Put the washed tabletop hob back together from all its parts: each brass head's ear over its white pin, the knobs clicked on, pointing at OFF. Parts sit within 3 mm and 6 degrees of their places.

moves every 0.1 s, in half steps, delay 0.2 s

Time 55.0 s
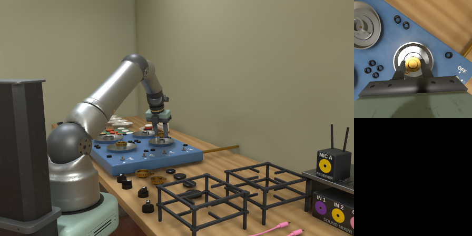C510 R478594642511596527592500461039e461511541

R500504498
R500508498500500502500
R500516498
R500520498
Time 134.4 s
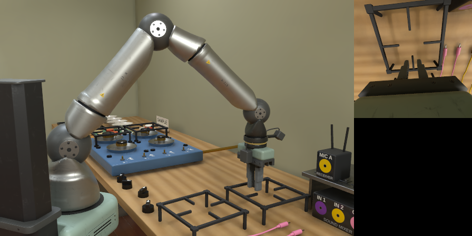C510 R554600489500600500547500412021e484485483

hold
R498512500
R498522500500502500500
R500526502
R500526500
R500518500
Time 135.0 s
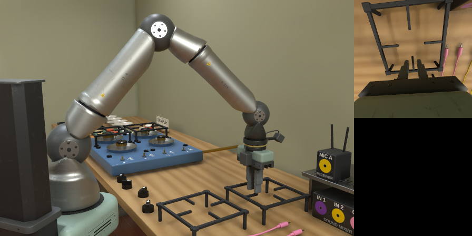C510 R554603489500600500547500412021e485486483

R500508500
hold
R500502500
R500502500500500500478
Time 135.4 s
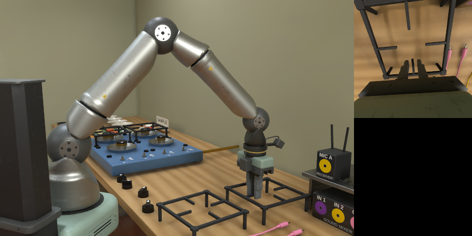C510 R554607489500600500546500411021e487488483

R500500500
hold
hold
hold
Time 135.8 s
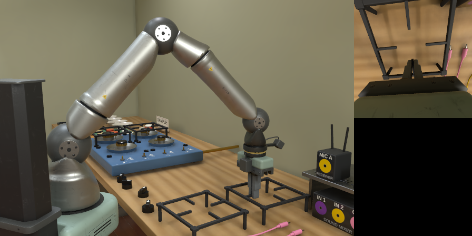C510 R554607489500600500547500412005e487488483

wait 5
R493494513
R488488525
R488472525
R493452515
R497422506
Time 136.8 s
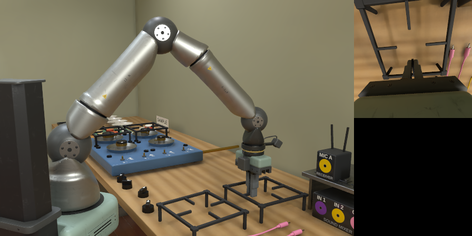C510 R553606492500600500546500411005e485487485

R498404504
R497422506
R490452519
R472474550
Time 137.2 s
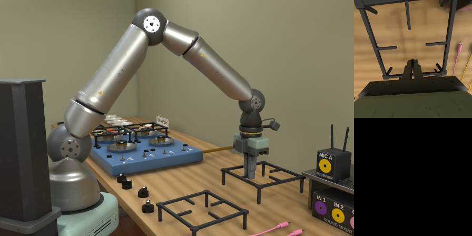C510 R552591494500600500546500411005e478481484

R453484582
R440492603
R435494612
R433494614
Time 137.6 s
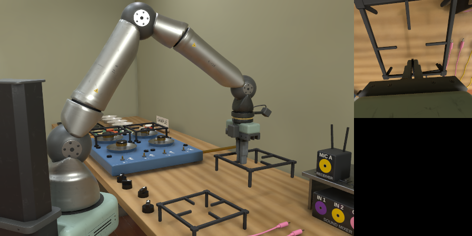C510 R545584504500600500546500411005e471477486

R435496612
R435498612
R433496614
R433496614
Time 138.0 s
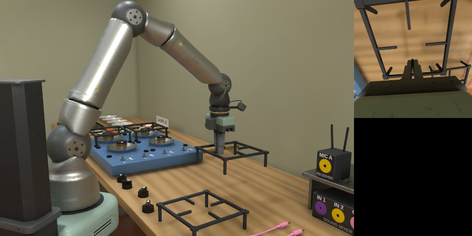C510 R531584529500600499546500411005e463476494

R435496612
R435496612
R435494612
R433496612
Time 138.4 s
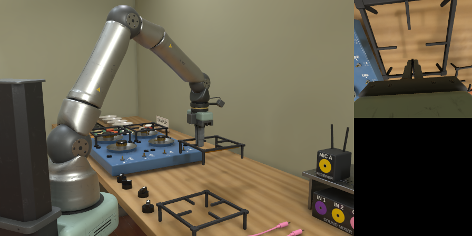C510 R516583555500600499546499411005e458477503

R433496612
R435496612
R435496612504498498500
R435496614
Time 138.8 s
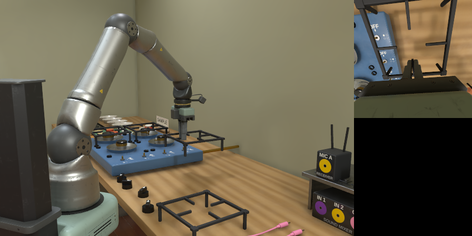C510 R501583580500600499546499411005e454482515

R435496612
R435498612
R433498612
R435504612
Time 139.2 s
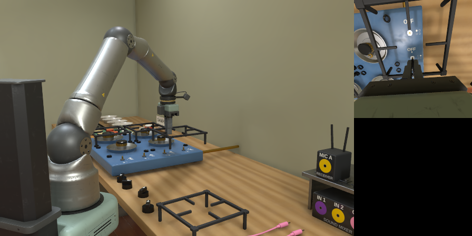C510 R486583605500600500547500412005e450491529

R439512607
R454522580
R474526546
R492514521
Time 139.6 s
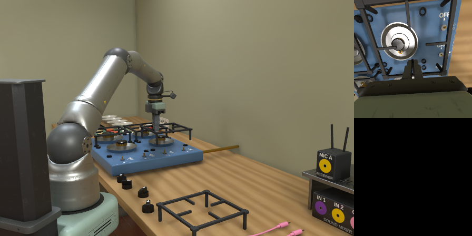C510 R471585630500600500547500412005e446508545

hold
hold
hold
R500496500
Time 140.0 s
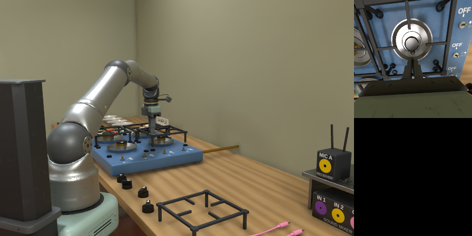C510 R468589636500600500547500412005e445516549

hold
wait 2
R502504500500500498500
R502512500
R500514500
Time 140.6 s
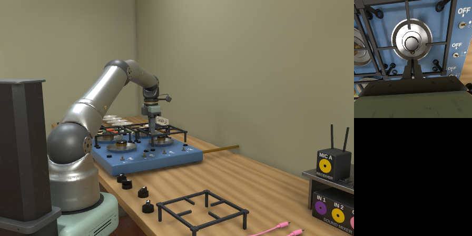C510 R468589636500600500547500412005e445516549

R500510500
R500510500
R500510500
hold
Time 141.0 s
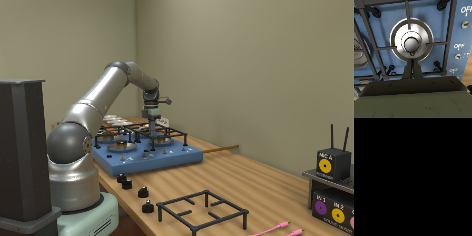C510 R468592636500600500547500412005e445517550

hold
R500504500500500500512
hold
hold
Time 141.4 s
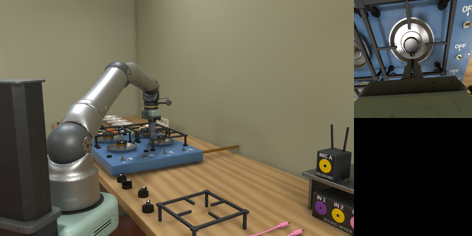C510 R468593636500600500547500412008e445517550

hold
hold
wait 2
R500480498
R503464492
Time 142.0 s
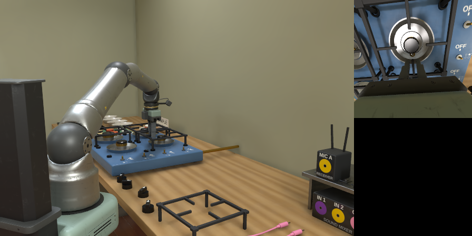C510 R468594636500600500547500412017e445517550

R515464461
R526474426
R534482399500498500500
R539494384500498500504
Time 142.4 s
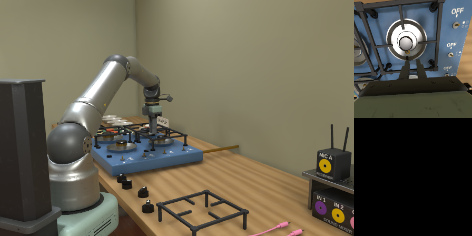C510 R470588630501600500547500412017e445511547

R542502378498498500500
R540506378498498500500
R540508378
R540506378498498500500
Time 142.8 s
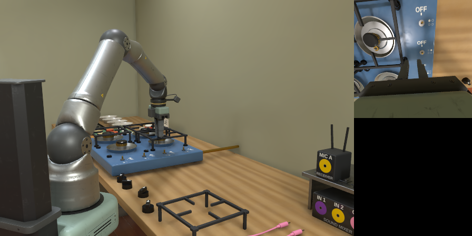C510 R480587601501600500549500413021e447488526

R540506380
R540508380
R542508378500498500500
R542506380
